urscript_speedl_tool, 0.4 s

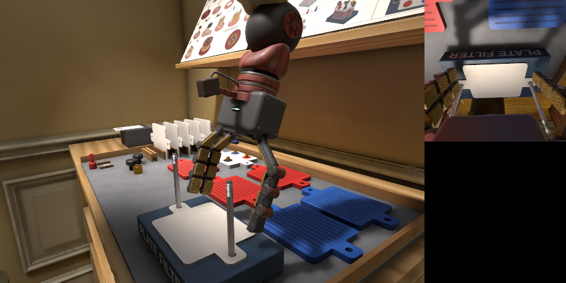R 6 189 354, -31 93 -19, 53 1 -85, 132. Camera 252, -1 23 97, 100 4 0

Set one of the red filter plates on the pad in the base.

speedl(in_tool([0.096, -0.093, -0.076, -0.01, 0.26, 0.00]), a=5)
rq_move(0)
